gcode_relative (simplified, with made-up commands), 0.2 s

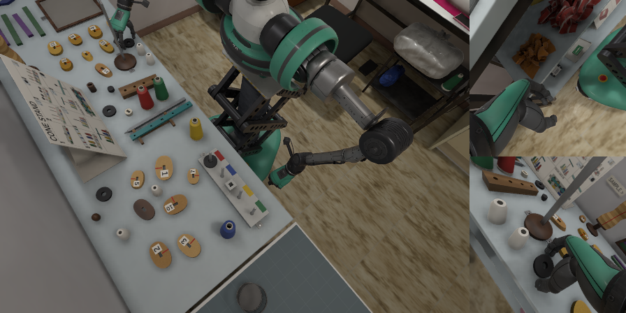R 303 -545 775, 1 2 -100, 92 40 1, 62, tips 15 7 125, 23 85 126, 6 83 126, -10 40 66, -21 39 59. L 118 364 625, -33 8 -94, -91 25 34, 30, tips 15 -24 124, 24 -69 125, 7 -69 126, -10 -40 66, -22 -39 59. Base. Camera 574 493 1698, -30 -28 -91, -78 62 7

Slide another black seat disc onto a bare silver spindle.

T1 G91 G1 X0.0 Y0.0 Z0.0 A0.0 B0.0 C0.0 S43.3
T1 M100 (thumb) 0.0 0.9 0.0
T1 M100 (index) 0.0 -2.4 0.0
T1 M100 (middle) 0.0 -2.9 0.2
T2 G91 G1 X0.0 Y0.0 Z0.0 A0.0 B0.0 C0.0 S30.8
